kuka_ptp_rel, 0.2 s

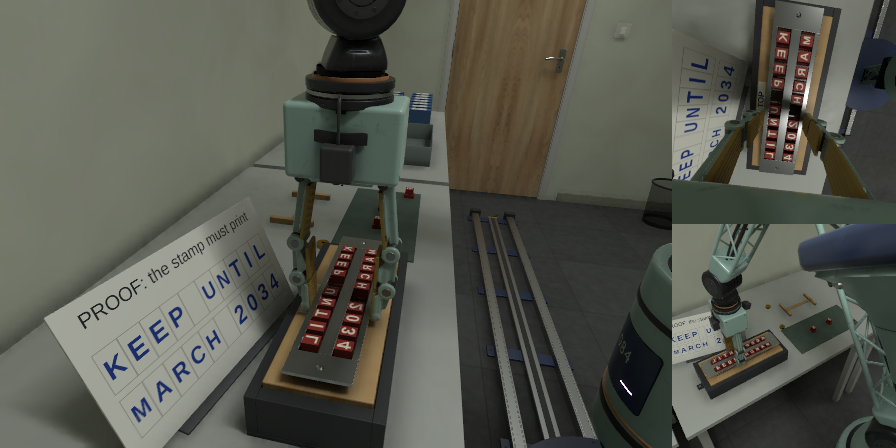R joints -19 26 125 -1 29 110, 591 187 102, 0 -1 -100, -100 1 0, 75. Torso joints 37. Base. Camera 512 624 413, 18 -88 -43, -98 -21 3

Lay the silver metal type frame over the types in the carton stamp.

PTP_REL {A1 0.01, A2 0.36, A3 0.17, A4 -0.01, A5 -0.53, A6 0.00}
GRIP(65.6)
